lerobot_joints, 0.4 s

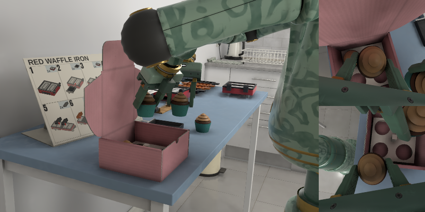R joints 74 32 -87 98 -109 77 -69, 415 -38 165, -14 44 -89, 94 33 2, 55. L joints 71 31 -88 113 64 -87 -92, 476 58 173, 52 -19 -83, -40 -91 -4, 55. Torso joints 442. Base. Camera 35 876 391, 43 -87 -24, -89 -45 3
{"right_j1.pos": 73.7, "right_j2.pos": 32.0, "right_j3.pos": -86.8, "right_j4.pos": 98.4, "right_j5.pos": -109.4, "right_j6.pos": 76.7, "right_j7.pos": -69.4, "right_grip.pos": 50, "left_j1.pos": 70.8, "left_j2.pos": 31.2, "left_j3.pos": -88.4, "left_j4.pos": 113.1, "left_j5.pos": 63.6, "left_j6.pos": -87.4, "left_j7.pos": -92.2, "left_grip.pos": 50, "t1.pos": 441.7, "forward.pos": 0.0, "left.pos": 0.0, "turn_left.pos": 0.0}

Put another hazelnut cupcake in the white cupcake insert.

{"right_j1.pos": 73.7, "right_j2.pos": 32.1, "right_j3.pos": -86.8, "right_j4.pos": 98.2, "right_j5.pos": -109.2, "right_j6.pos": 76.7, "right_j7.pos": -69.8, "right_grip.pos": 50, "left_j1.pos": 70.9, "left_j2.pos": 31.0, "left_j3.pos": -88.4, "left_j4.pos": 112.8, "left_j5.pos": 63.7, "left_j6.pos": -87.4, "left_j7.pos": -92.3, "left_grip.pos": 50, "t1.pos": 441.7, "forward.pos": -4.0, "left.pos": 14.1, "turn_left.pos": 1.0}
